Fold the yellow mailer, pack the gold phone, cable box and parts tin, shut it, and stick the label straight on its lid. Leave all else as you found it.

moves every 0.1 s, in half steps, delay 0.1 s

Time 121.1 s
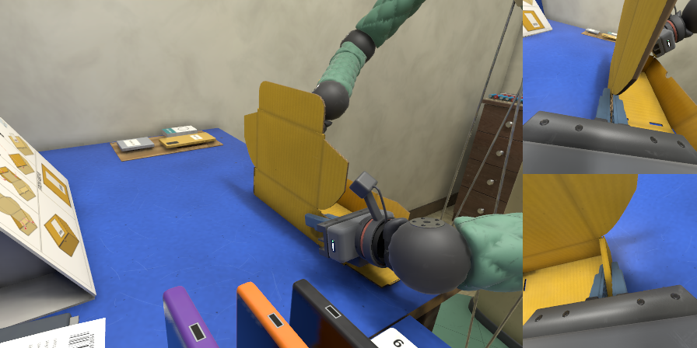C524 R505579421442573464448501585008e581515557 L520577376450528582585500552003e671533324

R502496500
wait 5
R502498502
hold
hold
R502504502502500498500
R502510502
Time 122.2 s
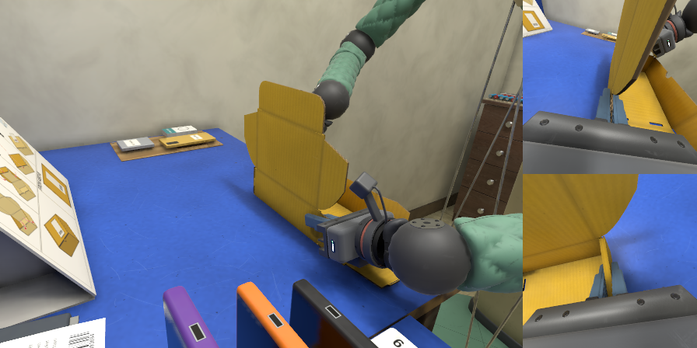C524 R505578421442574465448500585008e581515557 L520577376450527582585500552003e671533324

R502516502e493500487
R502522502504502498512e491502485
R497528508514502505500
R495534514523502510517
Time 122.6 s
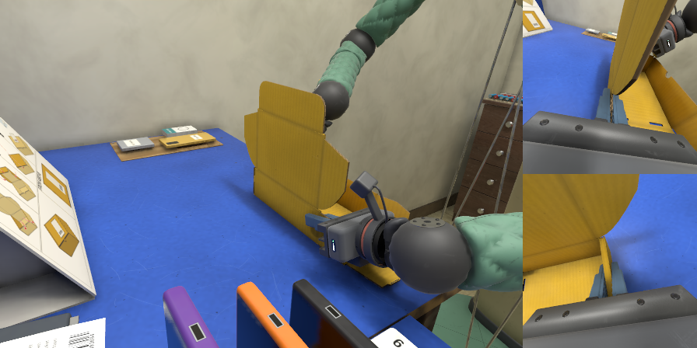C524 R505579421442573464448500585008e580514557 L520577376449528582585501553003e671532324

R493516509523500512500
R493520507517502512500
R493522507509502509500
hold
